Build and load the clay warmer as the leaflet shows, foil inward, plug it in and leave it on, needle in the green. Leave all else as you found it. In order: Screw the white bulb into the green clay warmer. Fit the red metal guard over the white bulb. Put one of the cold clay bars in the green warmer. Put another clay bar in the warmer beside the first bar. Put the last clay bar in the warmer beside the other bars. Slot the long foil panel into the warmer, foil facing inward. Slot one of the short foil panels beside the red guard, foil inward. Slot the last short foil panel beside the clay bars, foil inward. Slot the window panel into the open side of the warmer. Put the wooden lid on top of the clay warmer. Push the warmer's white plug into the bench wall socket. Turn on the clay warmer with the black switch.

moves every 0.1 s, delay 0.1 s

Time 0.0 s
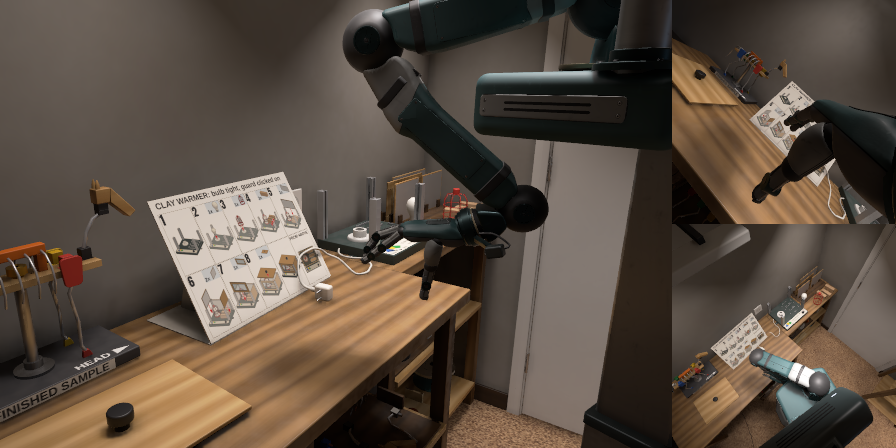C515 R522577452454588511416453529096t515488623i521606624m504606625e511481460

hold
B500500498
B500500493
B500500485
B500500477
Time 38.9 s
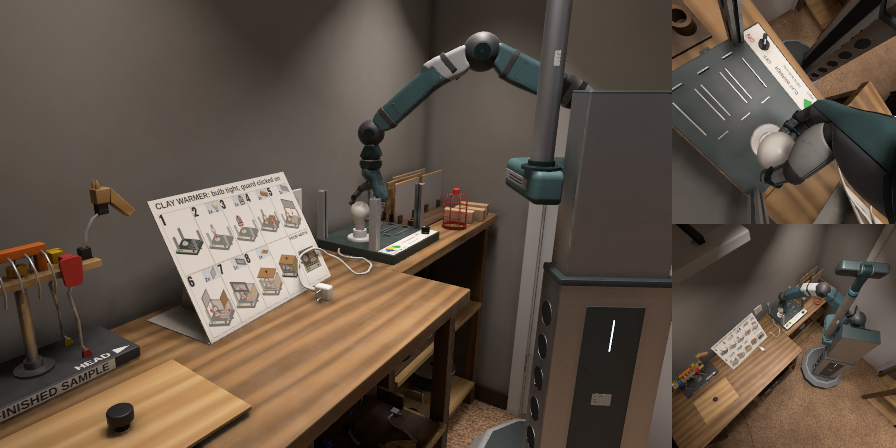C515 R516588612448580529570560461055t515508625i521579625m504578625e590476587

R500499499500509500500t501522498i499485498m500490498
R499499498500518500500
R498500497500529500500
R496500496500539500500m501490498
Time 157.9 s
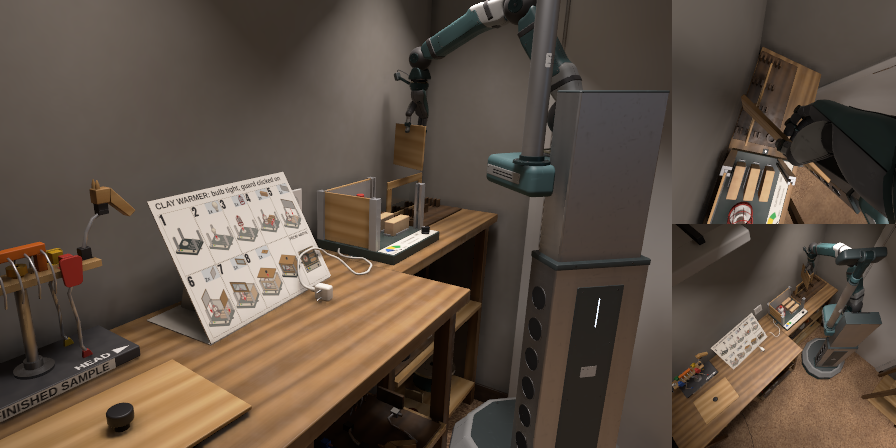C515 R557534680454580461561560552000t518554618i523566600m505569607e627444627

R494500488500448500500
R494500488500447501500
R494500488500448501500
R493499487500448500500
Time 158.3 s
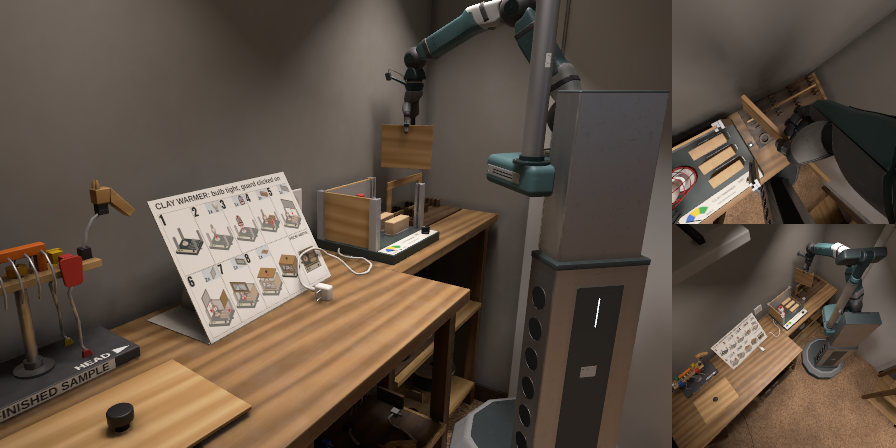C515 R556534675494580440508560579000t518554618i523566600m505569607e623445628

R492499486500448500500
R491500485500447501500
R491500485501447501500
R492499485501448501500
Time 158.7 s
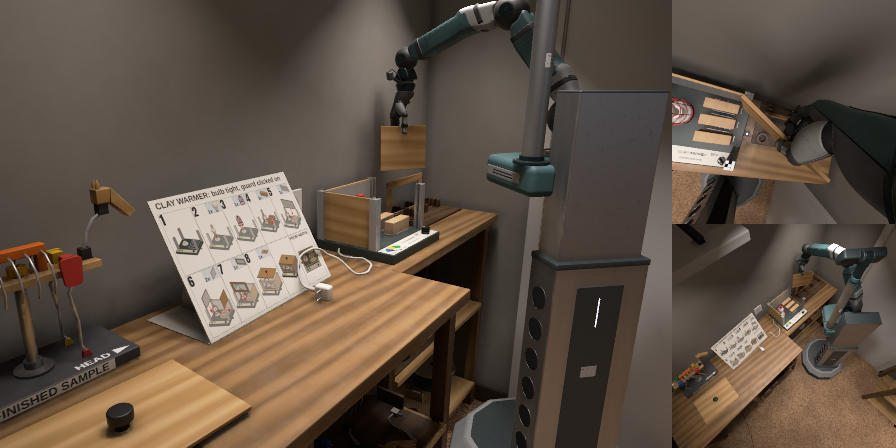C515 R554534669537580453451560563000t518554618i523566600m505569607e619447627

R493499485500448500500
R493500484500448500500
R493500484501448500500
R494499485501448500500
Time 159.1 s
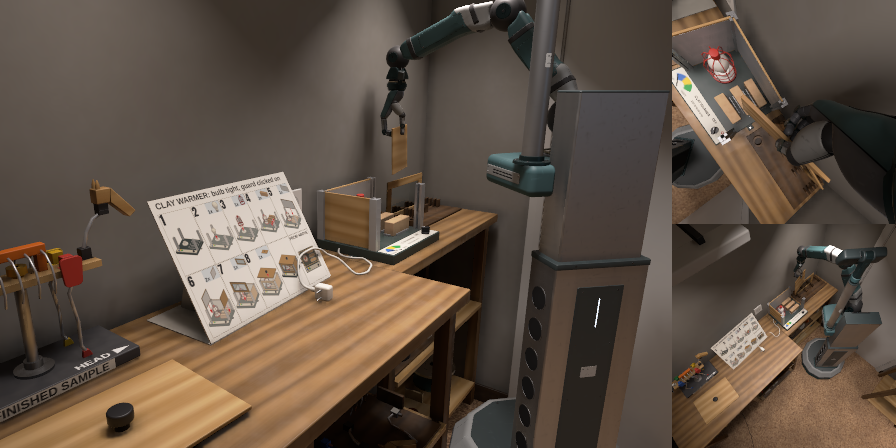C515 R551534664559581492420559512000t518554618i523566600m505569607e616447623

R495499485501448500500
R496500485501448500500
R496501485501448500500
R497502486501451500500
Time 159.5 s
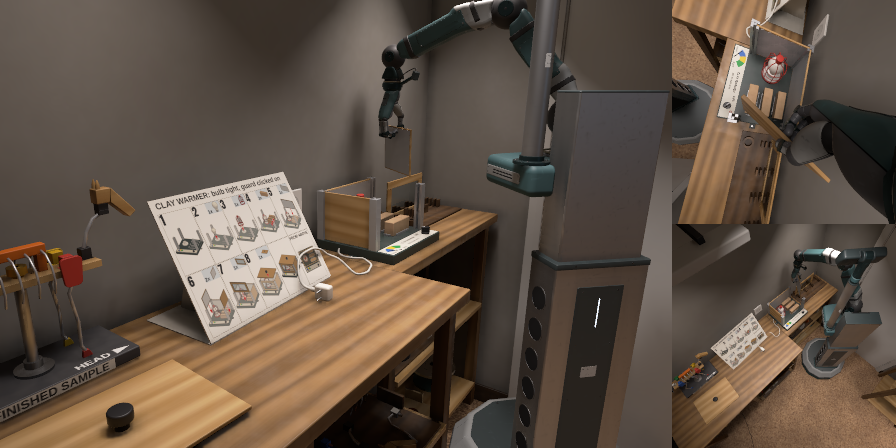C515 R549534660548580536434559455000t518554618i523566600m505569607e616446618

R498506491501467500500
R500507496500486500500
R500505500500496500500
hold
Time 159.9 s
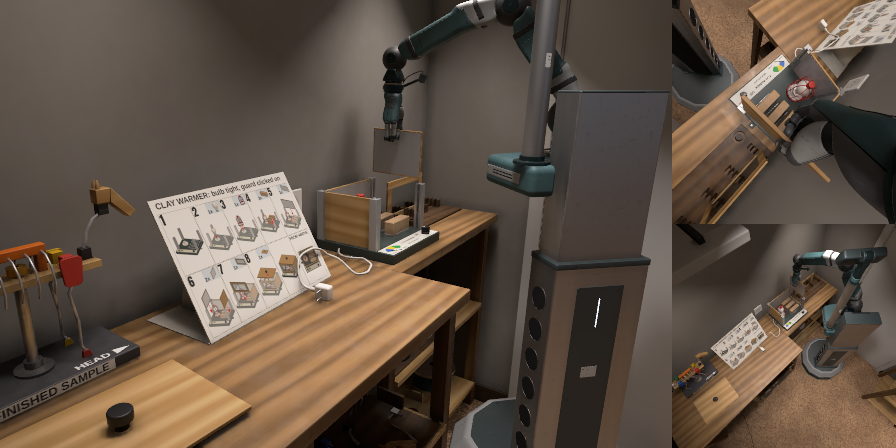C515 R547536657530580552456560433000t518554618i523566600m505569607e617445617

hold
hold
hold
hold
hold
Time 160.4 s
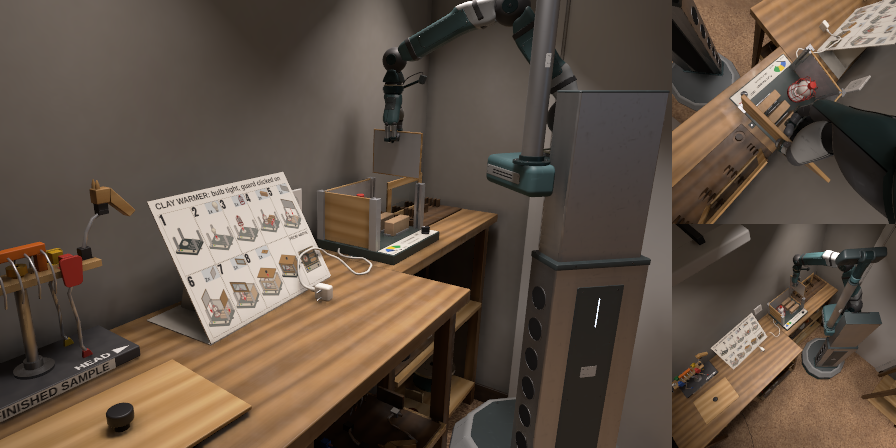C515 R547536657530580552457560433000t518554618i523566600m505569607e617445617

R500501500500501501500
R499503500501502502500
R499504500
R500504500
hold
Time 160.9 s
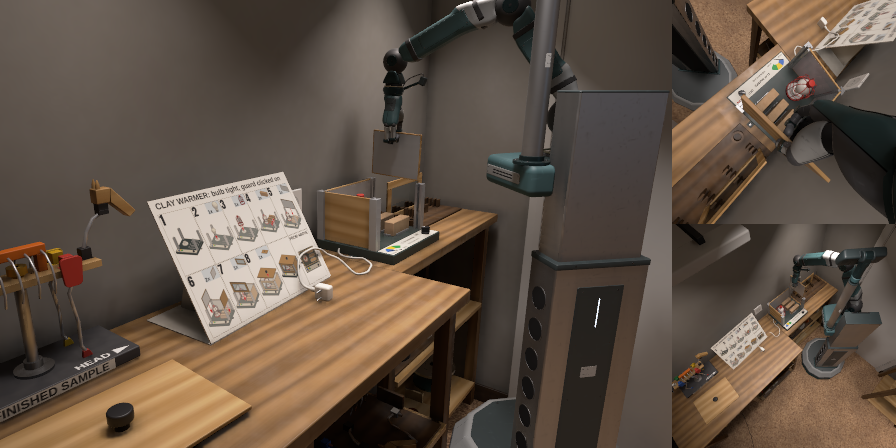C515 R547538657529580552454560434000t518554618i523566600m505569607e617445617

R500501500
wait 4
R500500500
R500501500
R500503500
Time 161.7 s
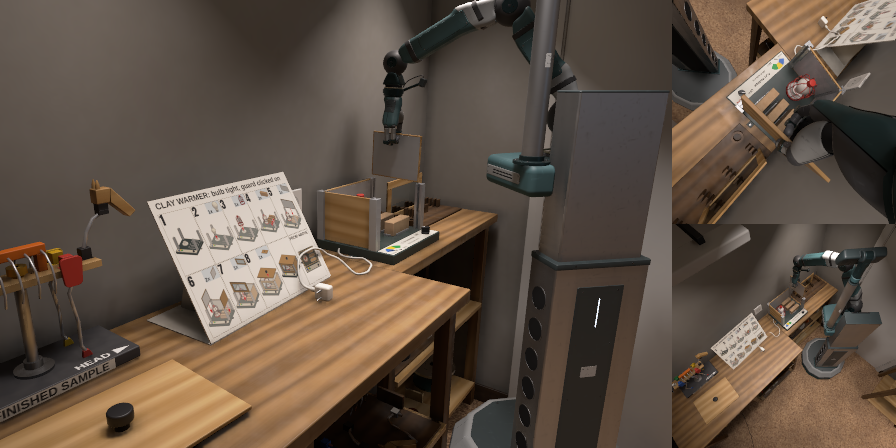C515 R547538657529580552454560434000t518554618i523566600m505569607e616445617

R500504500
R501504500
R502502499
R503501497
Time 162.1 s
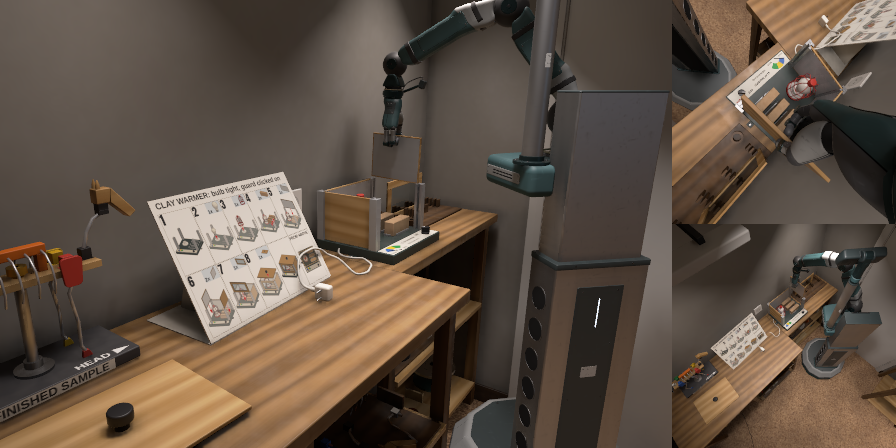C515 R547540657529580552454560434000t518554618i523566600m505569607e616446617

R503502497
R501504499
R500504500
R500504500
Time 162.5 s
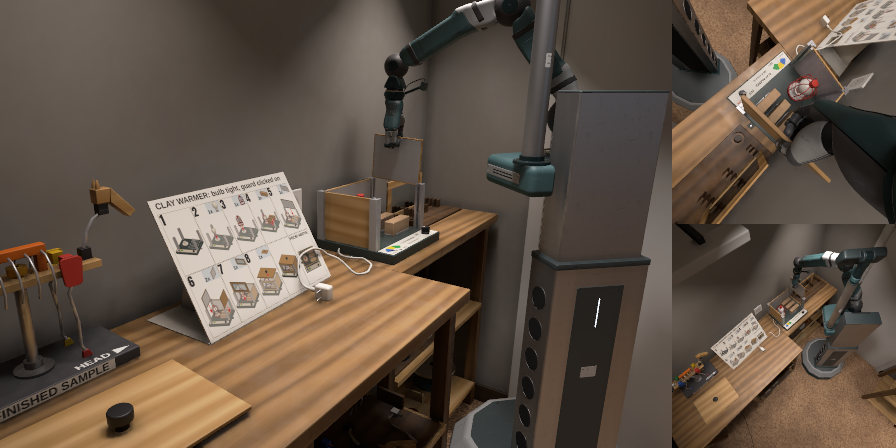C515 R548541656529580552454560434000t518554618i523566600m505569607e616446617

R500504500
R500504501
R500503501
hold
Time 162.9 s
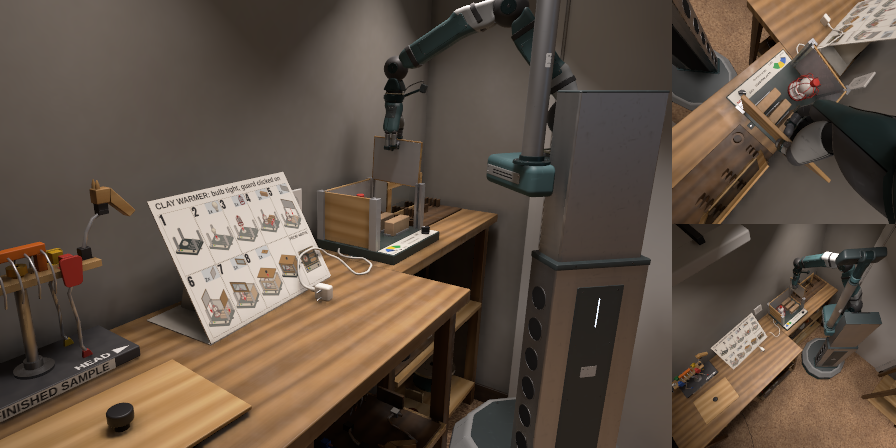C515 R547543657529580552454560434000t518554618i523566600m505569607e615446617

hold
hold
hold
R500504501
R499509502
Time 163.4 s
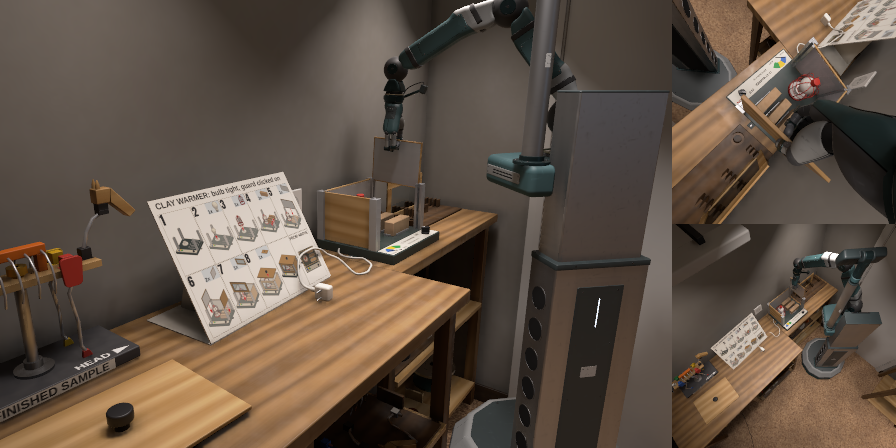C515 R547543657529580552454560434000t518554618i523566600m505569607e615446617

R499514503
R499518503500501500500
R499523503
R499527503
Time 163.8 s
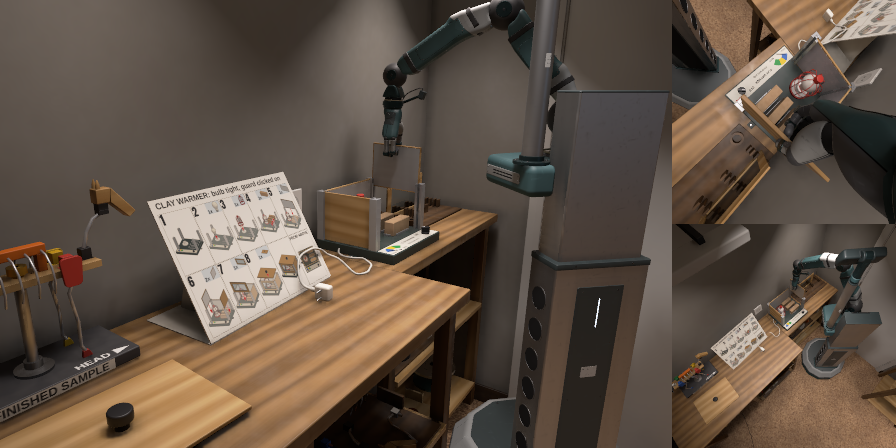C515 R547550658530580552454560434000t518554618i523565600m505569607e612449619

R500532502
R500536500
R500538500
R500538500
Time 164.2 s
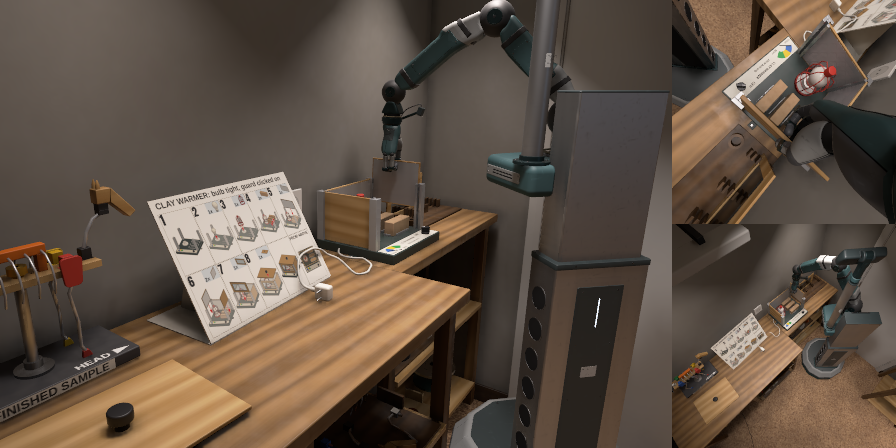C515 R547564658530580552454560434000t519554618i523565600m505569607e606454622

R501531500
R501522500
R501513500
R501507500
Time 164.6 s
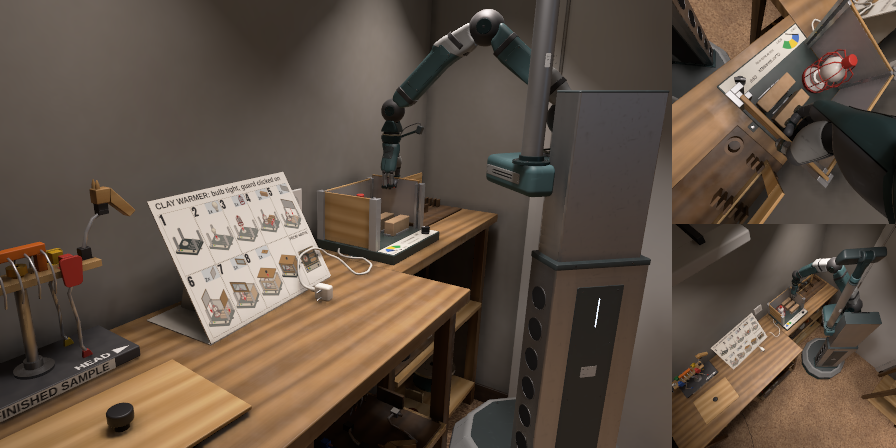C515 R547576659530580552454560434000t519554618i523565600m505569607e602459624

hold
R500500499
hold
hold
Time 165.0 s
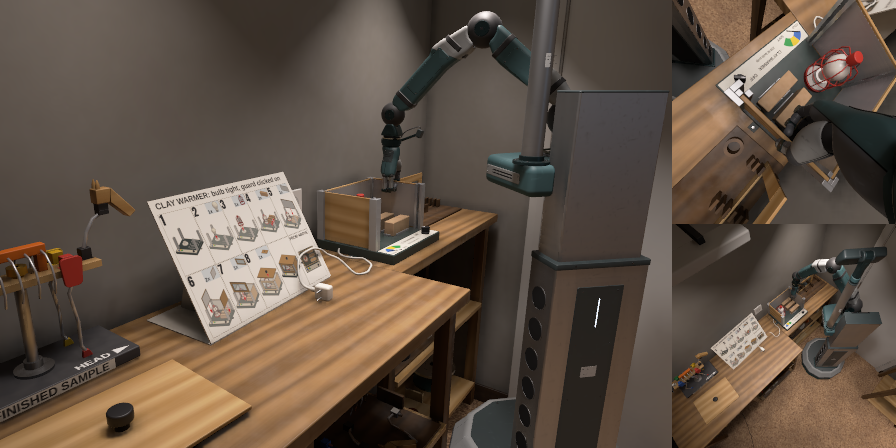C515 R547577659530580552454560434000t519554618i523565600m505569607e601459624

R501499500t499495502i500499500m500499500
Rt498492504
Rt497489505
hold
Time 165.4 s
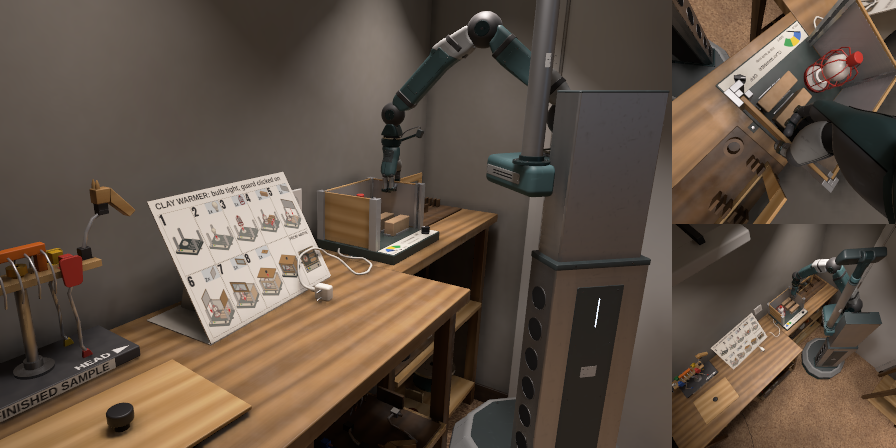C515 R547577658530580552454560434005t517547621i523565600m505569607e601459624

Rt500501500i500501500m500501500
Rt501505498
Rt502506497
Rt501502499
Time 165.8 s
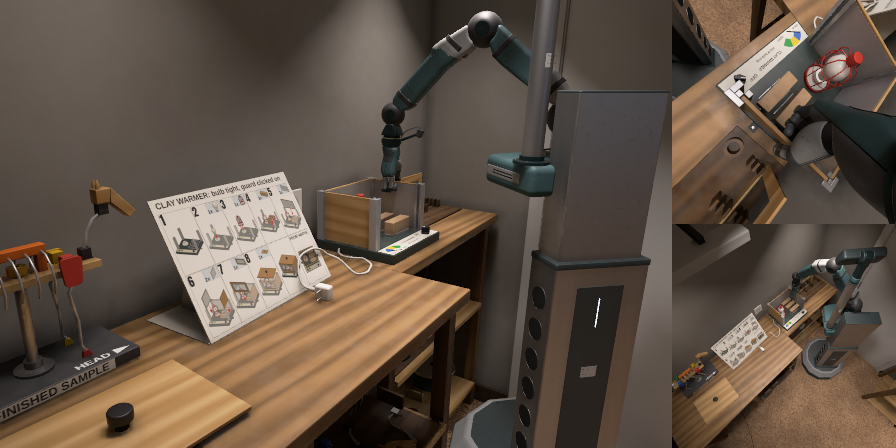C515 R547577658530580552454560434003t518549620i523566600m505569607e601459624

hold
Rt499498501m500499500
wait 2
R499496498
R498489497
R499478499500501500500
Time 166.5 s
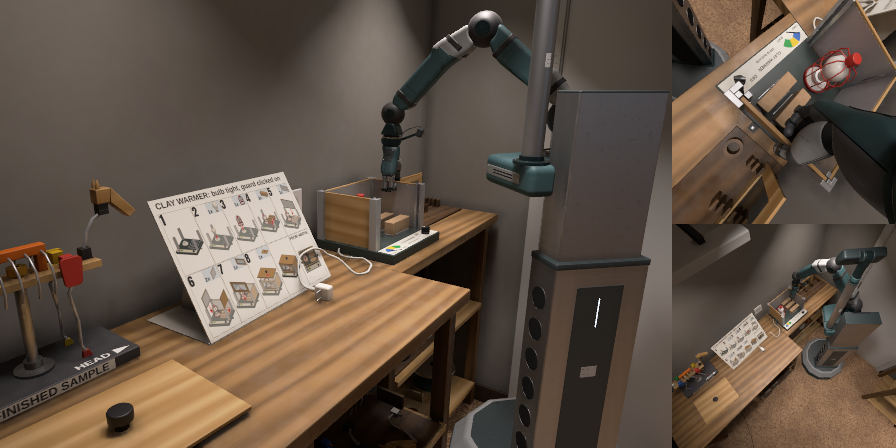C515 R546575658530580552454560434005t517548621i523566600m505569607e602458624

R500468503500505500500
R501464512499520500500
R502466521498535500500
R502476525498546500500
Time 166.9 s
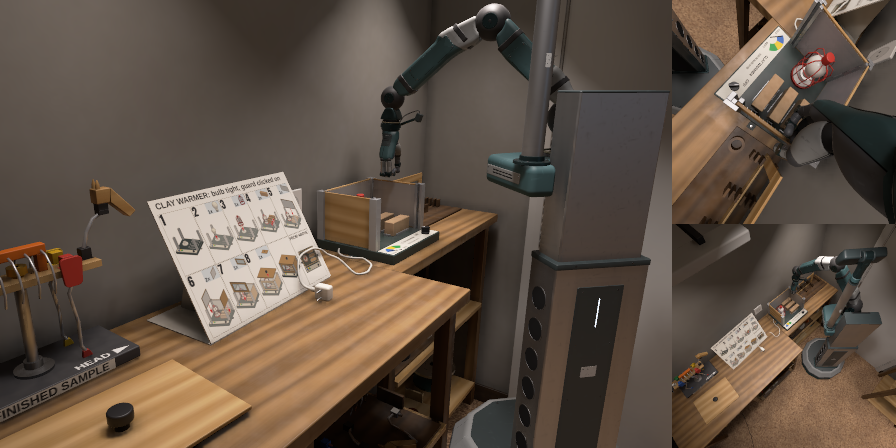C515 R547561662542581541438559449005t517548621i523566600m505569607e607454624

R502487524498551500500
R503494522498553500500
R504497522499554500500
R506499521499554501500
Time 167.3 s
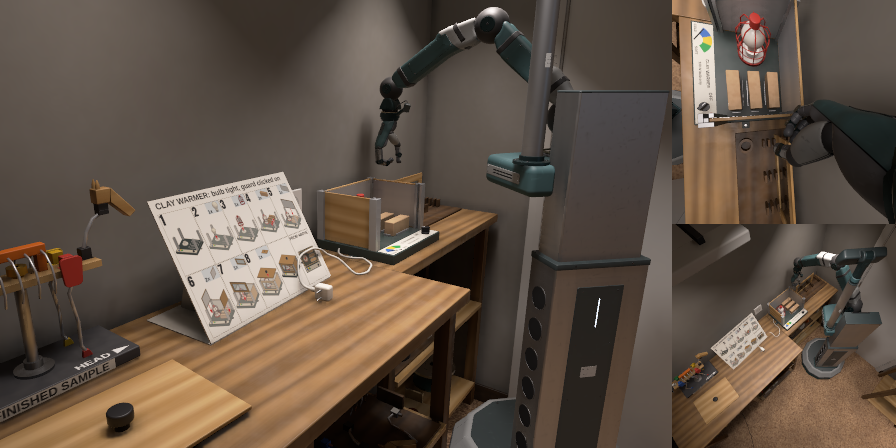C515 R549558670558581499419558504005t517548621i523566600m505569607e608456630

R507499520499553501500
R507499519499553501500
R507500519499553500500
R508501519499553500500
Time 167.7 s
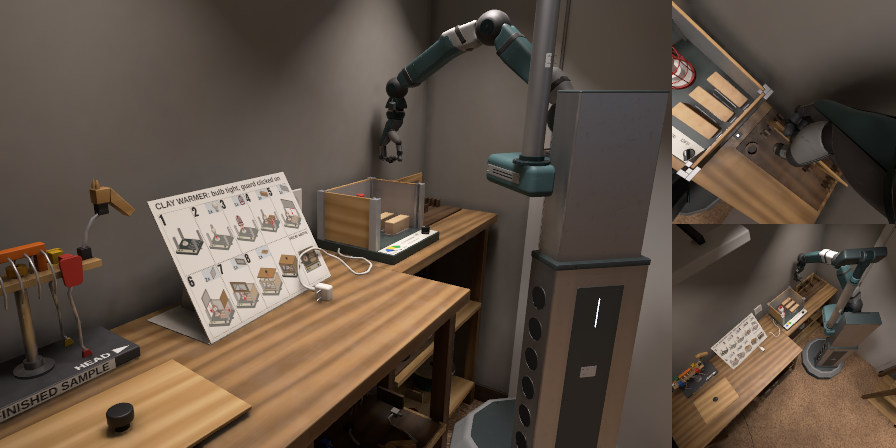C515 R551557676540581457444558559005t517548621i523566600m505569607e611457635

R509500518499553501500
R509499517499554501500
R510499516499554500500
R510501516499553500500
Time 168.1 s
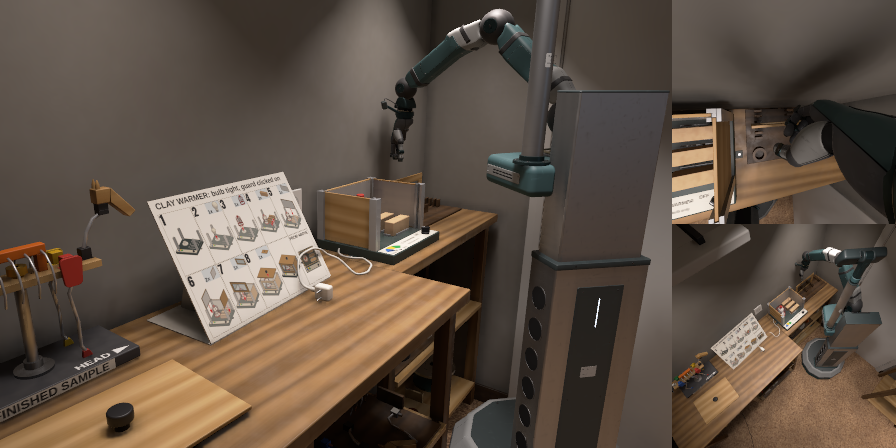C515 R553557683497581441501559581005t517548621i523566600m505569607e615455638

R509501515499553500500
R509500514499553500500
R509500513500553500500
R508501513500554500500
